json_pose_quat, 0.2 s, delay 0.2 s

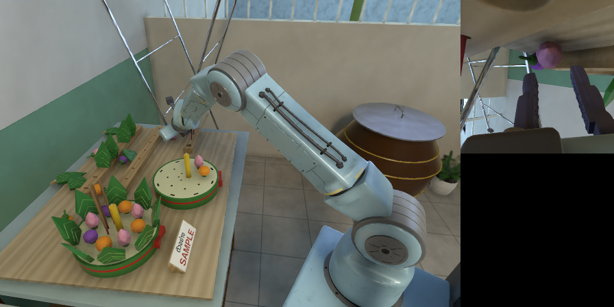R 785 -155 59, 68 -32 -66, 21 95 -25, 32. Base. Camera 121 448 547, 47 -68 -56, -82 -57 1
{"arm": {"position": [0.785, -0.155, 0.059], "rotation": [0.384, 0.051, 0.909, -0.157], "gripper": 0.032}, "base": [0.000, 0.000, 0.000]}

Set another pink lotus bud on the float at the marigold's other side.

{"arm": {"position": [0.786, -0.156, 0.057], "rotation": [0.384, 0.050, 0.909, -0.155]}}
